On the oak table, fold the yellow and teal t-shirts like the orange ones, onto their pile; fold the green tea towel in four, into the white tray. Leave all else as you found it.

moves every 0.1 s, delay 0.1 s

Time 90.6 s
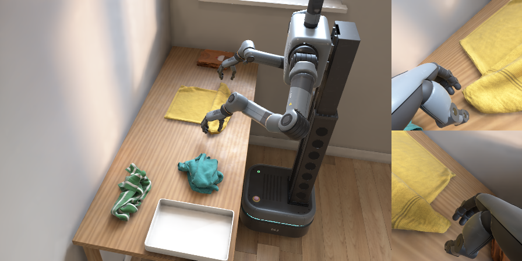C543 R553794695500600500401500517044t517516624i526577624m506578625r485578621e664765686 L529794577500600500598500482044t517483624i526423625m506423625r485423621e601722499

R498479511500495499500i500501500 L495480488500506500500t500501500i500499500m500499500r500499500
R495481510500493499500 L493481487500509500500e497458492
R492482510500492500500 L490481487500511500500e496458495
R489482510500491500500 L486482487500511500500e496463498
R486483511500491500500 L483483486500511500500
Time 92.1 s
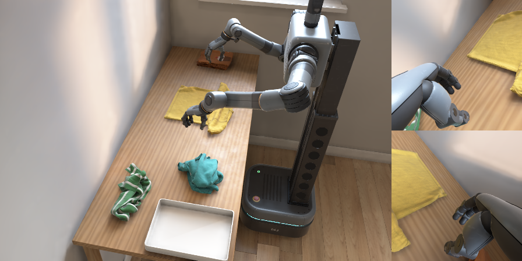C543 R534773707500600500401500483047t517515624i526578624m506579625r485578621e638762707 L508773559500600500582500443047t517485624i526422625m506421625r485422621e594688497

L499500500
R499501500
hold
hold
R500500500
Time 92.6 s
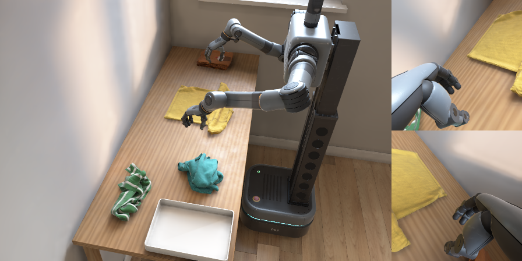C543 R534773707500600500401500483047t517515624i526578624m506579625r485578621e638762707 L508773559500600500582500443047t517485624i526422625m506421625r485422621e594688497

hold
hold
R500498500 L500498500
R500491500e498494499 L501491500e500491500
R501483500e498485499 L501482500e500483500
R501476500e499479501 L500476500e500477500
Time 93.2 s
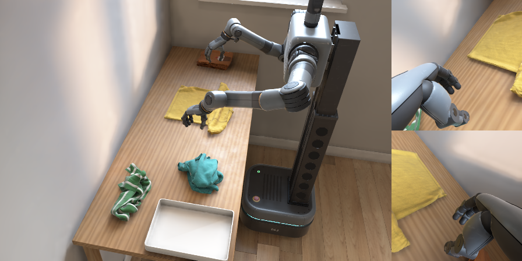C543 R534771707500600500401500483047t517515624i526578624m506579625r485578621e638761707 L508771559500600500582500443047t517485624i526422625m506421625r485422621e595686497

R501475500e498478502 L500475500e500476500
R500478500e498479501 L500478500e500478500
R500480500e499480500 L500480500e500480500
R500482500e500480500 L500482500e500481500
R500487500e502481498 L501487500e499486499
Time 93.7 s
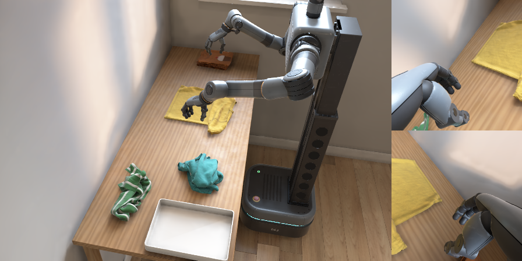C543 R534759707500600500401500483047t517515624i526578624m506579625r485578621e637750708 L508759559500600500582500443047t517485624i526422625m506421625r485422621e595674497

hold
hold
hold
hold
R500499500
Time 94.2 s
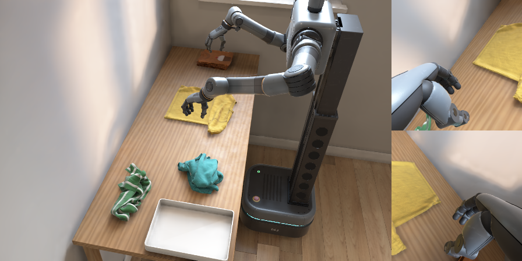C543 R534756707500600500401500483047t517515624i526578624m506579625r485578621e638745707 L508756559500600500582500443047t517485624i526422625m506421625r485422621e595670497

R503500499m500499500 L503500502m500501500
R512504495500499500500 L514504506
R521507491t500501500i500499500 L524508510t500499500i500501500r500501500
R524509489500499500500r500499500 L527510512500501500500
R523510488i500500501m500499500 L527510513
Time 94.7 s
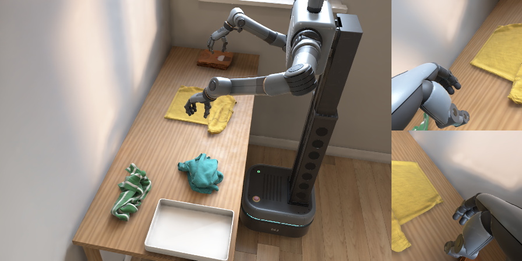C543 R539757705500600500402500483046t517515624i526578624m506578625r485578621e643745706 L513757562500600500582500443046t517485624i526422625m506422625r485422621e596669497

R522510487499499500500i500499500 L526511514i500501500m500501500
R520510487500499500500t500501500r500499500 L525511514t500499500r500501500
R519512486500499499500 L525512514t500495500i500503500m500502500
R519512485500499499500t500501500m500499500r500499500 L524512514t500499500i500501500m500501500r500501500
R519511485500498500500t500505499i500497500m500498499 L524512515
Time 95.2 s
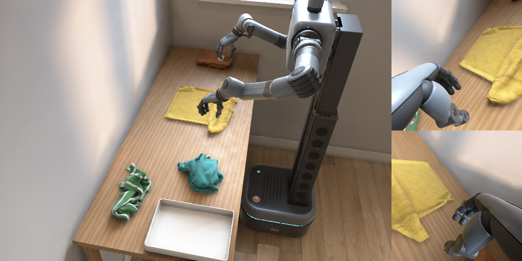C543 R550763698500600500402500481044t517516624i526577624m506577625r485577621e657746700 L528763569500600500582500442043t517483624i526424625m506423625r485423621e599672496

R518512485t500501500i500500501m500499500 L524512515t500501500
R517513484i500499500 L523513515
R516513483500498500500i500501500 L522514515
R515513482 L522514516
R515514481499498500500 L522514516
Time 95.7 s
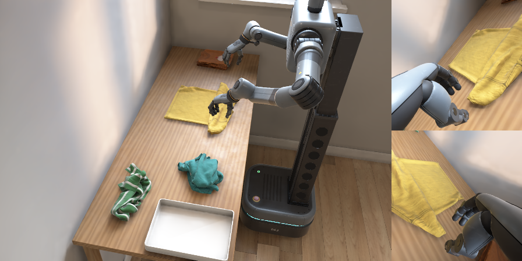C543 R560770690500600500402500478042t517518624i526575625m506576625r485577621e669743695 L540770578500600500582500442042t517482624i526424625m506424625r485423621e602683494

R514515479499498500500 L522515517
R513515478500498500500e515495484 L521515517
R512515477 L520515518
R511514479500499500500 L518514516
R506508488 L510509509
